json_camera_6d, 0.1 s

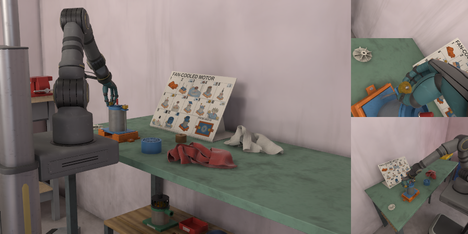R -290 -65 1882, -1 98 20, 48 -17 86, 20, tips 12 22 104, 20 54 105, 5 54 106. Base. Camera 463, 1 -98 -20
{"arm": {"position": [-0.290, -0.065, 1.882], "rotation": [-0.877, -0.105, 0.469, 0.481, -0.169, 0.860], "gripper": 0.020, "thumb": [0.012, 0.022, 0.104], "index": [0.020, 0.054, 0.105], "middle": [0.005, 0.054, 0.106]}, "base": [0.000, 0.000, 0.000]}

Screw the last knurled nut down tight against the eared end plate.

{"arm": {"position": [-0.291, -0.065, 1.881], "rotation": [-0.785, -0.131, 0.605, 0.619, -0.150, 0.771], "gripper": 0.002, "thumb": [0.016, 0.052, 0.092], "index": [0.017, 0.038, 0.100], "middle": [0.004, 0.041, 0.100]}, "base": [0.000, 0.000, 0.000]}
